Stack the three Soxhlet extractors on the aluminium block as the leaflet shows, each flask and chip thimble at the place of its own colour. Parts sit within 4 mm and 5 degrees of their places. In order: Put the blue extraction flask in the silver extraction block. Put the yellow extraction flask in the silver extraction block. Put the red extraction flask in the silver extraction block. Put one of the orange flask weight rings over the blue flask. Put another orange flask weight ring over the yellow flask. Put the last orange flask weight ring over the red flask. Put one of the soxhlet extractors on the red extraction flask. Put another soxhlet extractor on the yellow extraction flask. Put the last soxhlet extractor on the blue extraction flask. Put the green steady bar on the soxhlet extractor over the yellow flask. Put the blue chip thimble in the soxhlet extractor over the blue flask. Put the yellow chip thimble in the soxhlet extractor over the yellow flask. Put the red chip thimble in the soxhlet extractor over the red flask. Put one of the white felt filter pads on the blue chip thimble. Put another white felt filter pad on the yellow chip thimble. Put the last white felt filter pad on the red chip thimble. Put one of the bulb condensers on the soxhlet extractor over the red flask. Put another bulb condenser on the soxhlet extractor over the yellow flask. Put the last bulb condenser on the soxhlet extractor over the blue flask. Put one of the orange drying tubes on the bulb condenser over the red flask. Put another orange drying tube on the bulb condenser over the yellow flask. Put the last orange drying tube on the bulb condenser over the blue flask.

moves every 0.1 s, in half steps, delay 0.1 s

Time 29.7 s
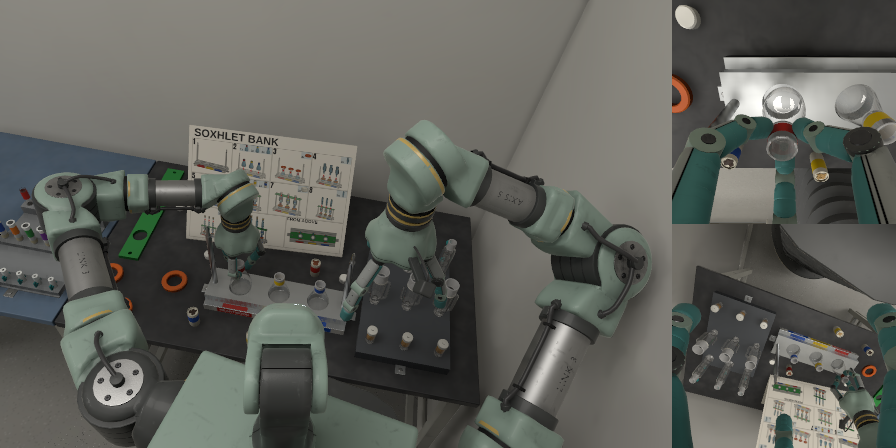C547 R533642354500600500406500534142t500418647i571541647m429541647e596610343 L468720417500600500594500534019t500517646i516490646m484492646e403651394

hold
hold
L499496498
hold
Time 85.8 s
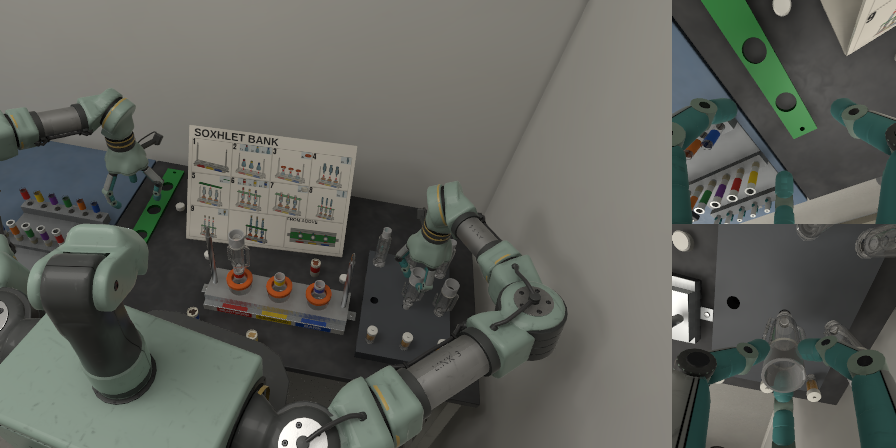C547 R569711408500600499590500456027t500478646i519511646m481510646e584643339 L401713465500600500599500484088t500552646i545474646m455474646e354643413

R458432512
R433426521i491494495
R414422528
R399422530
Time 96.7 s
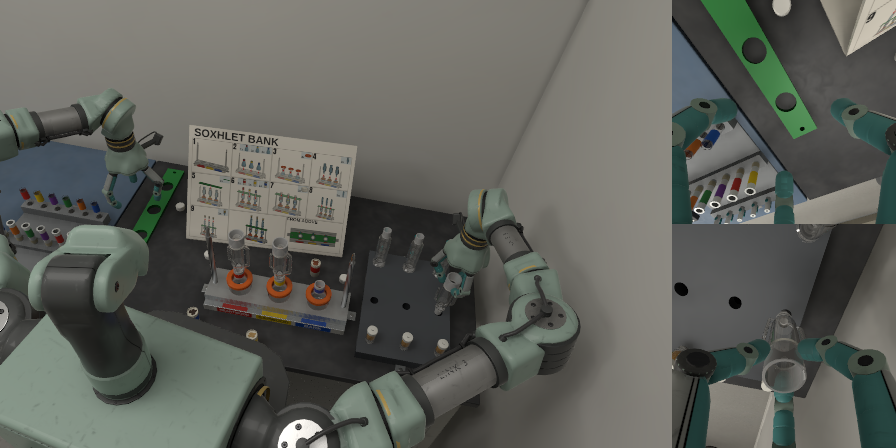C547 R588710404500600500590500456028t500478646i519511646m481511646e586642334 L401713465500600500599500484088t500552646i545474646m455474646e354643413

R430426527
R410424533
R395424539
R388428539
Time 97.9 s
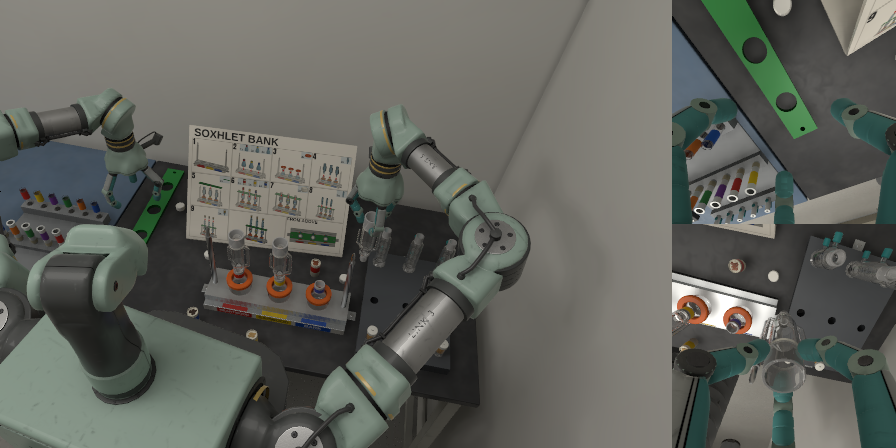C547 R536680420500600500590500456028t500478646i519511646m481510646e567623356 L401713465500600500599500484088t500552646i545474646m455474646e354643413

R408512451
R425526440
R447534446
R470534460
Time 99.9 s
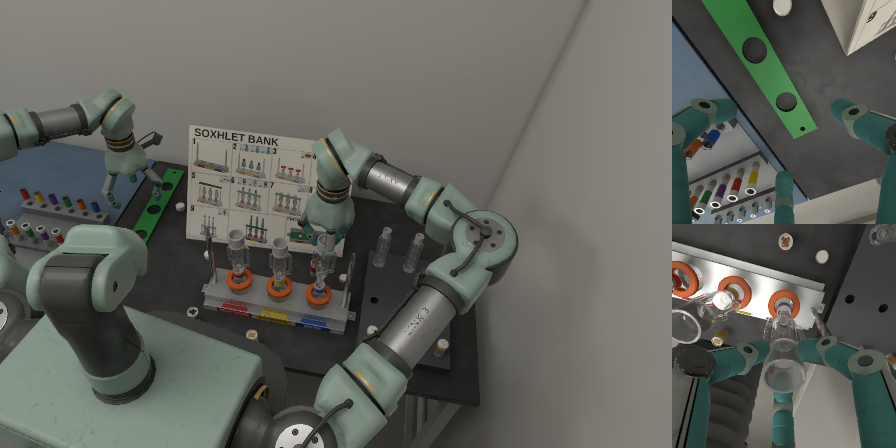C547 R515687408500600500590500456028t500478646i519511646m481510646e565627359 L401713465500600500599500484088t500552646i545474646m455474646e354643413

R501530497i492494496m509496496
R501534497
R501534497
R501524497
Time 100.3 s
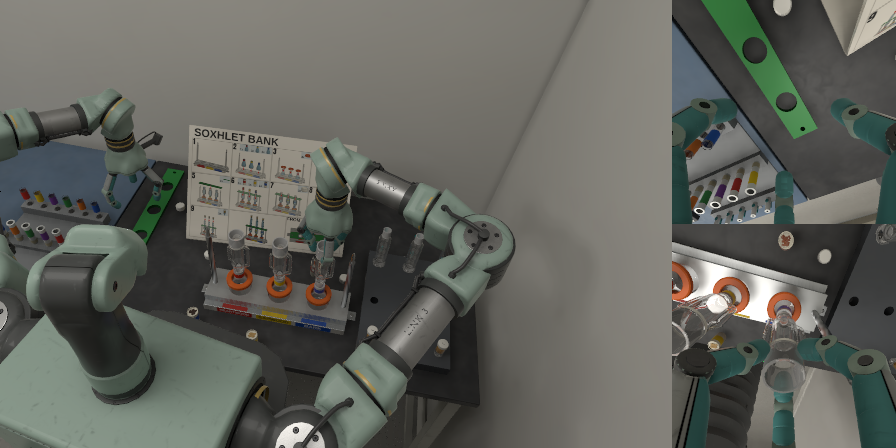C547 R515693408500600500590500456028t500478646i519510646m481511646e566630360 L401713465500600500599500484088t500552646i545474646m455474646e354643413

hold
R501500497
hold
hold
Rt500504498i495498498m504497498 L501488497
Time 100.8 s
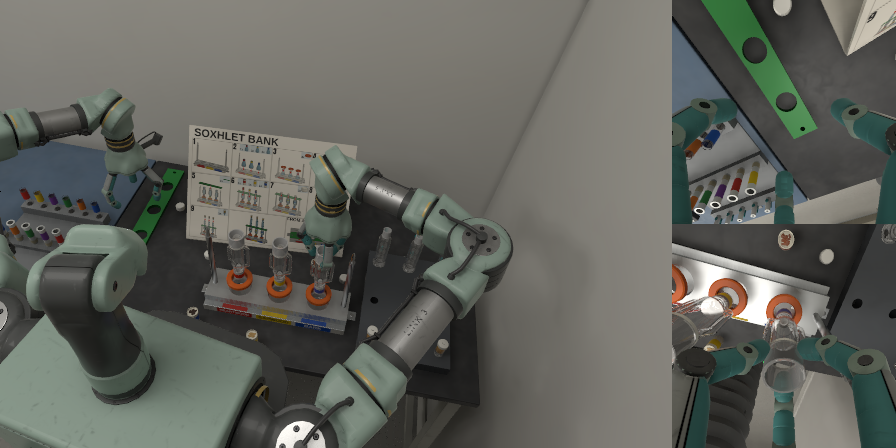C547 R515696408500600500590500456028t500478646i519510646m481511646e566633360 L401713465500600500599500484088t500552646i545474646m455474646e354643413

R502496496t500500501i499500500m501500500 L503484501
Rt500499500i501501500m499501500 L506502513
R501494497t500497500i503501500m498501500 L507534531
R501482497t500496500i503501500m497502500 L508564554
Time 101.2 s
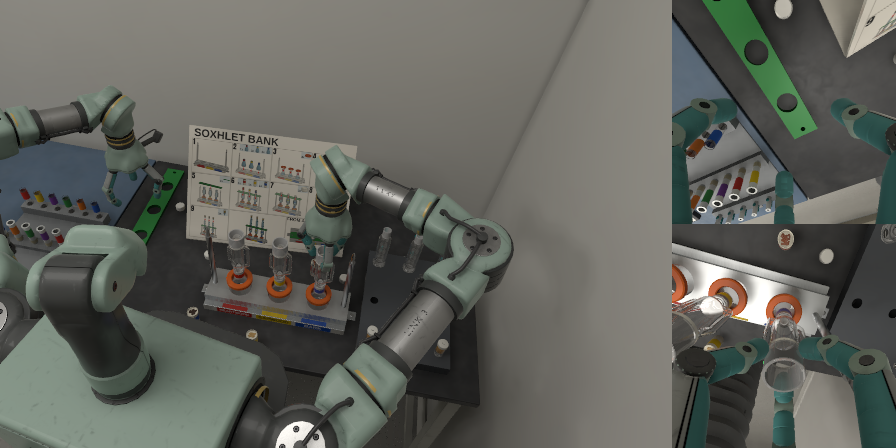C547 R515696408500600500590500456031t500477646i521511646m480512646e566633360 L401713467500600500599500484088t500552646i545474646m455474646e355642413

R501466497t500501500i499499500m501500500 L506582574
R501452497t500497500i503502500m497502500 L496586578
R503446498500498500500t500497500i503503500m496502500 L488584568
R515448498500494500500t500496500i504503500 L485572547
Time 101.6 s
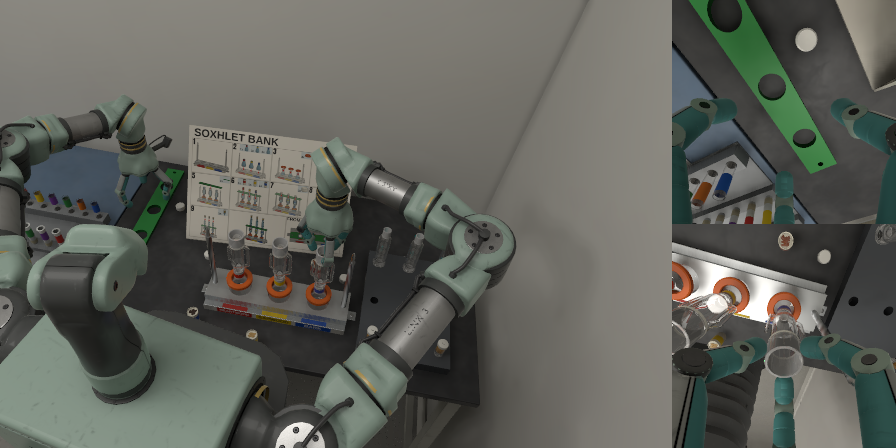C547 R515691408500600500590500456036t500474646i523512646m478513646e566630360 L401727479500600499599500484088t500552646i545474646m455474646e365650419

R529454498500490500500 L488558526
R557462500500480500500t500498500 L494534509
R582470503500470500500
R603480507500464500500
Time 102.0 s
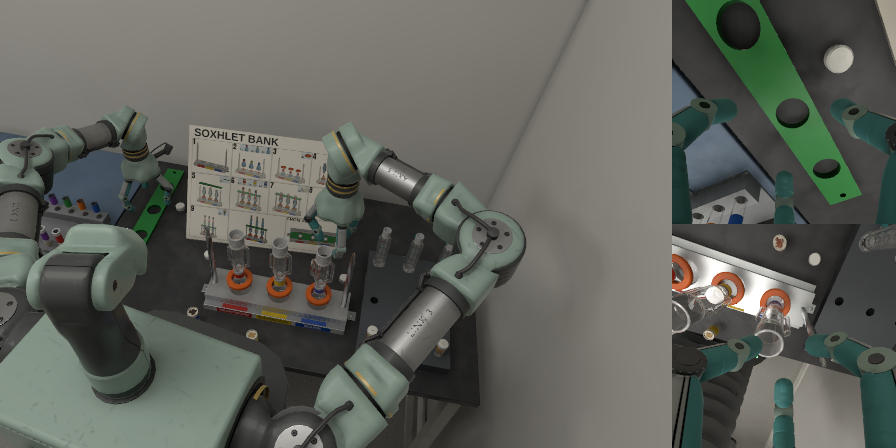C547 R521683409500600500593500464043t500470646i526514646m475514646e567625356 L399737484500600500599500484088t500552646i545474646m455474646e372658422

R610494507500460500500
R610512507502458499500
R606530507502458499500
R599550507502458499500
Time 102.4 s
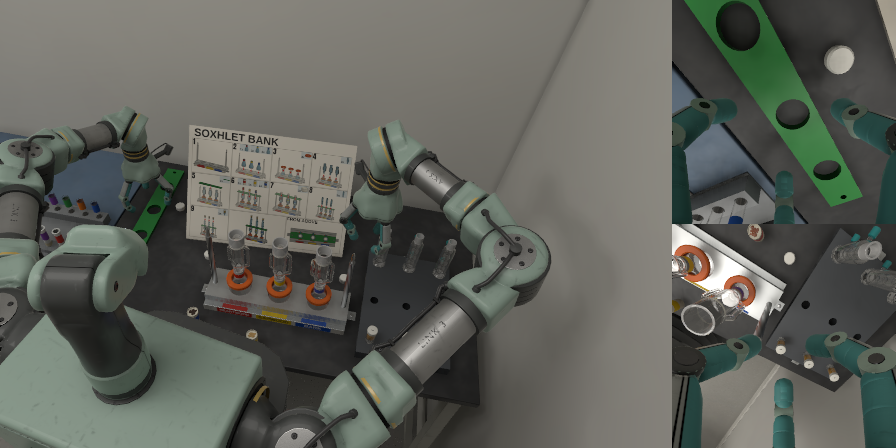C547 R539683411500600500599500487043t500470646i526515646m474515646e573623349 L399737484500600500599500484088t500552646i545474646m455474646e372658422

R591564507500456500500
R581578506500456500500
R573586504500456500500 L501496497
R558588502502458499500
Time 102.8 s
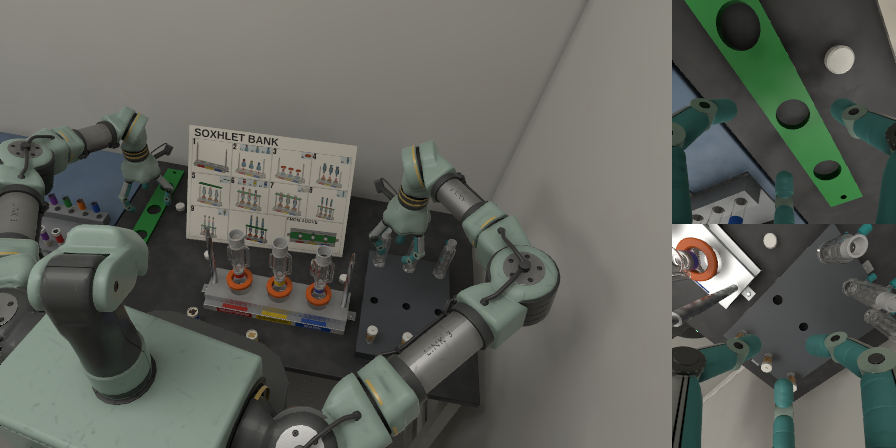C547 R555695412499600500599501513043t500470646i526515646m474515646e577630345 L399737484500600500599500484088t500552646i545474646m455474646e372658422

R544586499502464499500
R525572499502476499500
R512558497
R503532498
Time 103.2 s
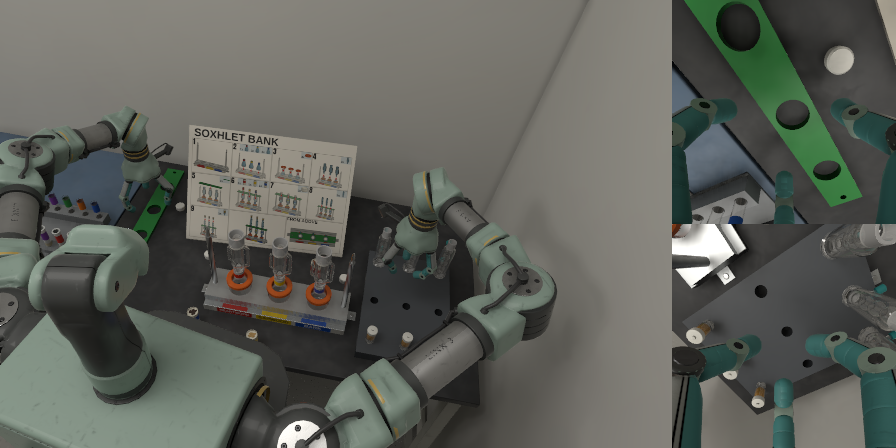C547 R563709413499600500595500533043t500470646i526515646m474515646e580638344 L399737485500600500599500484088t500552646i545474646m455474646e372658422

R501514497
hold
hold
hold
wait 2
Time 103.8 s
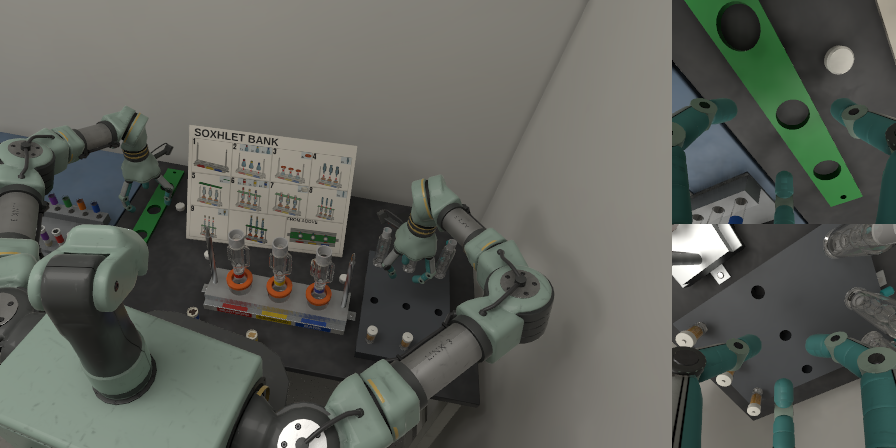C547 R563713413500600500594500533043t500470646i526515646m474515646e580640345 L399737485500600500599500484088t500552646i545474646m455474646e372658422

R499496498
L498498497
hold
R498498497
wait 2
L499504494
L499514494
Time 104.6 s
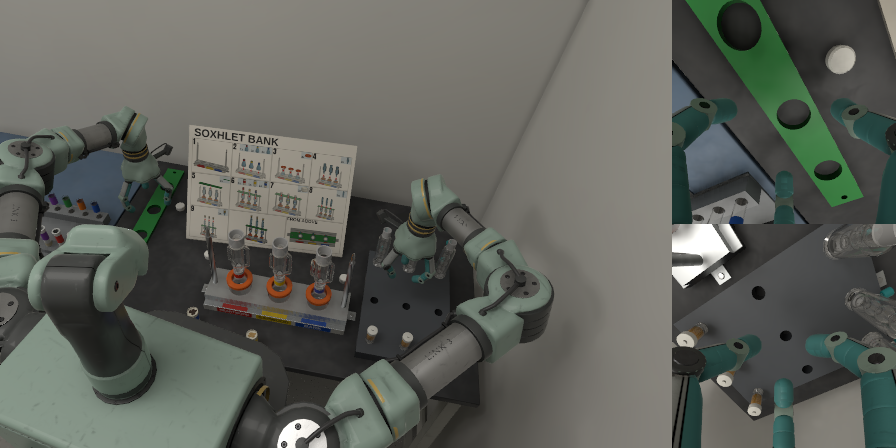C547 R563713413500600500594500533043t500470646i526515646m474515646e580640345 L399737485500600500599500484088t500552646i545474646m455474646e372658422

L499530494
L500540496
L500542496
L500536496
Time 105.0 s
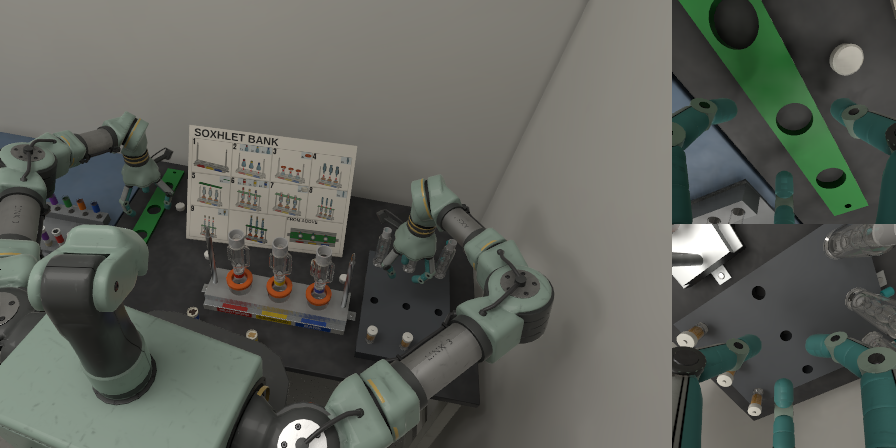C547 R563713413500600500594500533043t500470646i526515646m474515646e580640345 L399742484500600500599500484088t500552646i545474646m455474646e372661422

L500520496
hold
L500502496t500496500i496503500m504502500
Lt500488500i489506500m511506500
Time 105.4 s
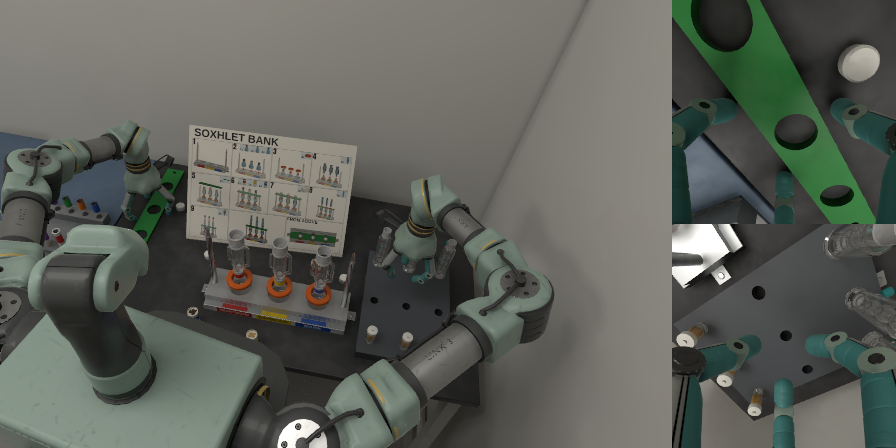C547 R563713413500600500594500533043t500470646i526515646m474515646e580640345 L399746484500600500599500484088t500552646i545474646m455474646e373664422

Lt500488500
Lt500488500i490506500m511506500
Lt500495500i490506500m510506500
Lt500501500i501500501m510506501
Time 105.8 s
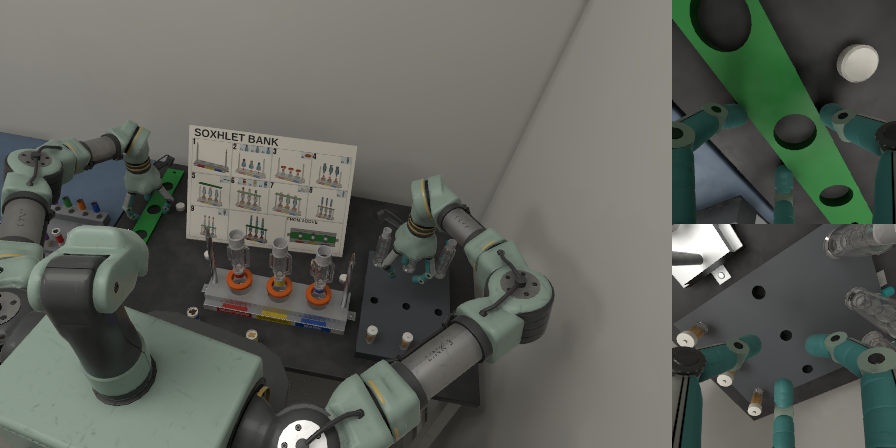C547 R563713413500600500594500533043t500470646i526515646m474515646e580640345 L399746484500600500599500484068t500542647i536478646m463478646e374664422

L498502497t500496499i498503500m502502500
Lt500491498i495504498m504504498
Lm503503498
Lt500491499i494505499m505504499
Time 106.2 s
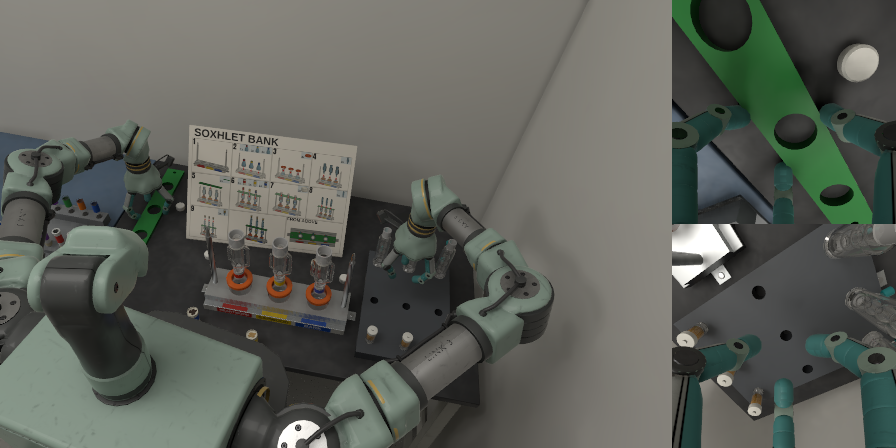C547 R563713413500600500594500533043t500470646i526515646m474515646e580640345 L399746484499600500599501484064t500542647i533480646m466479646e374664422

R499496498 Lt500492499i495506499m505505499
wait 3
L498484497
L500462496500498500500i496507499m504506499
L502426496500492500500
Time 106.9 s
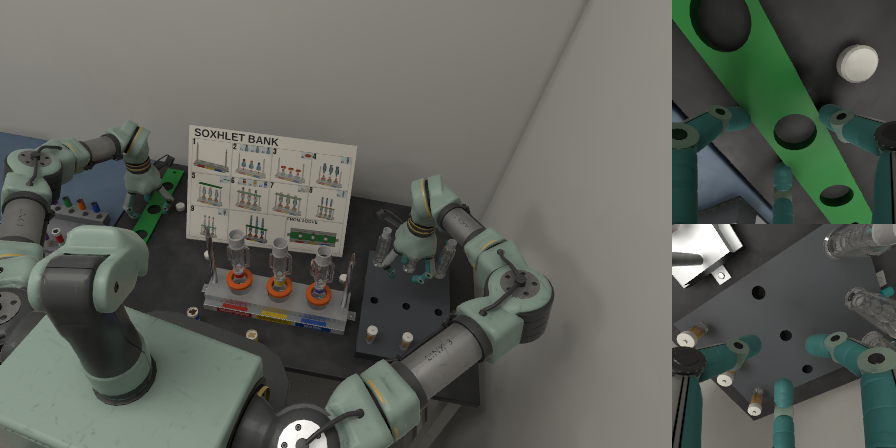C547 R563712413500600500594500533043t500470646i526515646m474515646e580640345 L399746484500600500599500484063t500541647i533479646m467479646e373664422

L509398492502484499500
L518378487500474500500
L527372479500466500500i497506499m502506499
L542372474500460500500
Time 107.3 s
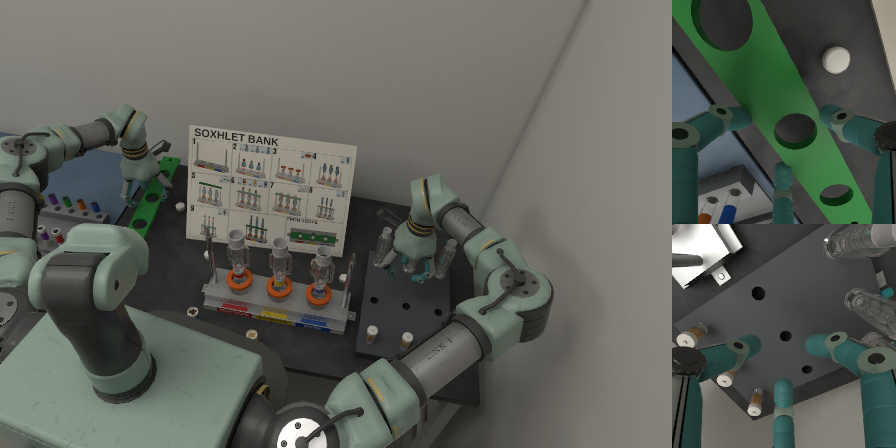C547 R562712413500600500594500533043t500470646i526515646m474515646e580640345 L400732483500600500600500492063t500542647i533480646m467480646e369655421

L553376467500458500500
L563382461500458500500
L569388455500458500500
L575396451500458500500
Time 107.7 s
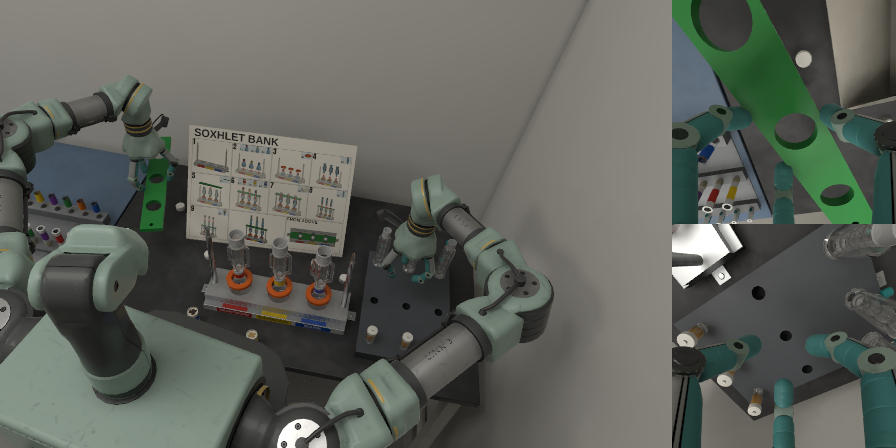C547 R563712413500600500594500533043t500470646i526515646m474515646e580640345 L408711479500600501599500517063t500542647i533480646m467480646e368643420

L581402448500458500500
L585408443499458498500
L587414439499458498500
L590424432498458501500
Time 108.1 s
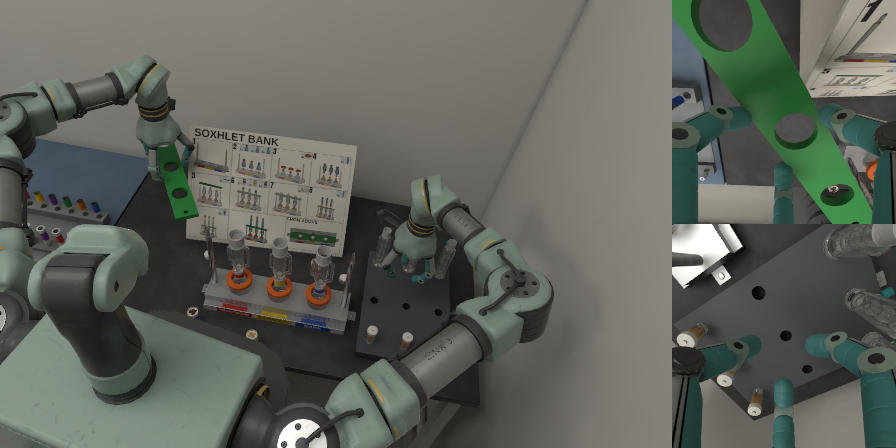C547 R563712413500600500594500533043t500470646i526515646m474515646e580640345 L420695471500600501592500538063t500542647i533480646m467480646e372633420

L594434428498458501500
L597444421500458500500
L598452418500456500500
L597464414500456500500
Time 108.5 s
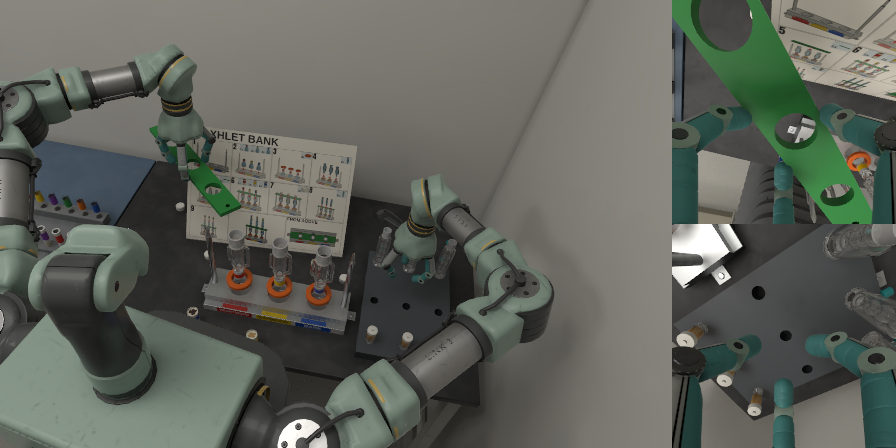C547 R563713413500600500594500533043t500470646i526515646m474515646e580640345 L438682458499600500578500563063t500542647i533480646m467480646e379627420

L596472412499458498500
L597482409499458498500
L596488408499458498500
L596494405500456500500
